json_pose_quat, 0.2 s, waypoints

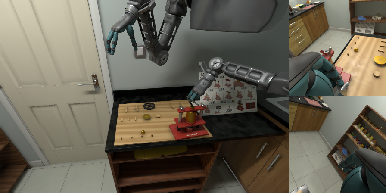R 411 -206 1342, 0 0 -100, 100 0 0, 96, tips 15 -12 123, 21 106 124, 4 106 125, -13 107 122. L 79 -55 1045, 0 -37 -93, -95 -29 11, 18, tips 16 -30 124, 24 -61 124, 6 -66 126, -10 -43 55. Base. Camera 687 339 1465, -49 -70 -51, -81 58 -2
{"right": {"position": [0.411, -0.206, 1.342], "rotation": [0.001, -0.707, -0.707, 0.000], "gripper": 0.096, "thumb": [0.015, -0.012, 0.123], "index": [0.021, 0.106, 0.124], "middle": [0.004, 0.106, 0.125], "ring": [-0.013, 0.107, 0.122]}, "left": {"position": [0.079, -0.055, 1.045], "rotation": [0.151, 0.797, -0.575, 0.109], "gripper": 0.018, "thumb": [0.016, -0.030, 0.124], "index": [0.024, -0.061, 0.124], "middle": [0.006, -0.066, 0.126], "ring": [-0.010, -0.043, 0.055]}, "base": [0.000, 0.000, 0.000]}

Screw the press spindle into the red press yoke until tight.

{"right": {"position": [0.412, -0.206, 1.342]}, "left": {"position": [0.092, -0.043, 1.090], "rotation": [0.212, 0.727, -0.630, 0.173], "gripper": 0.003, "thumb": [0.014, -0.039, 0.121], "index": [0.023, -0.060, 0.124], "middle": [0.006, -0.056, 0.122], "ring": [-0.010, -0.043, 0.056]}}
